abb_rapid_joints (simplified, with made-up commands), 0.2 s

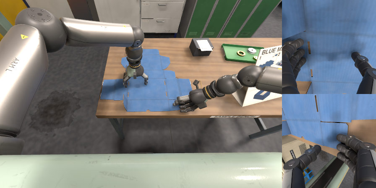R joints 94 71 -121 119 -38 15 -135, 412 -205 32, 1 62 -79, 0 -79 -62, 33, tips 0 -26 145, 23 24 146, 0 24 146, -23 25 146. L joints 96 6 -117 74 -66 12 -111, 574 25 19, 0 0 -100, -1 -100 0, 102, tips 0 59 145, 23 -60 146, 0 -60 146, -23 -60 146. Torso joints 698. Base. Head -1 58. Camera 118 -2 611, 53 0 -85, -1 -100 0
T_ROB_R: MoveAbsJ [93.5,71.3,-120.7,118.6,-37.8,15.3,-134.6], v10, fine, tool0;
T_ROB_R: g_MoveTo 32.9;
T_ROB_R: Set_thumb [0.0,-26.4,144.6];
T_ROB_R: Set_index [23.0,24.4,146.5];
T_ROB_R: Set_middle [0.0,24.2,146.2];
T_ROB_R: Set_ring [-23.0,24.7,146.2];
T_ROB_L: MoveAbsJ [95.5,5.5,-116.8,74.1,-65.9,12.2,-110.8], v10, fine, tool0;
T_ROB_L: g_MoveTo 101.7;
T_ROB_L: Set_thumb [0.0,59.3,144.8];
T_ROB_L: Set_index [23.0,-60.0,146.0];
T_ROB_L: Set_middle [0.0,-60.1,146.0];
T_ROB_L: Set_ring [-23.0,-59.6,145.8];
Set_torso [697.9];
Set_base [0.0,0.0,0.0];
Set_head [-0.6,57.7];

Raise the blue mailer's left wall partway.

T_ROB_R: MoveAbsJ [93.2,70.8,-120.7,118.1,-37.7,15.4,-134.5], v30, fine, tool0;
T_ROB_R: g_MoveTo 34.1;
T_ROB_R: Set_thumb [0.0,-26.4,144.3];
T_ROB_R: Set_index [23.0,25.0,145.8];
T_ROB_R: Set_middle [0.0,25.6,146.6];
T_ROB_R: Set_ring [-23.0,24.8,146.2];
T_ROB_L: MoveAbsJ [94.2,5.1,-117.6,72.8,-65.0,12.1,-111.4], v40, fine, tool0;
T_ROB_L: g_MoveTo 100.3;
T_ROB_L: Set_thumb [0.0,61.3,144.6];
T_ROB_L: Set_index [23.0,-57.2,147.0];
T_ROB_L: Set_middle [0.0,-57.1,147.0];
T_ROB_L: Set_ring [-23.0,-57.6,146.8];
Set_torso [695.9];
Set_base [0.2,-0.1,0.0];
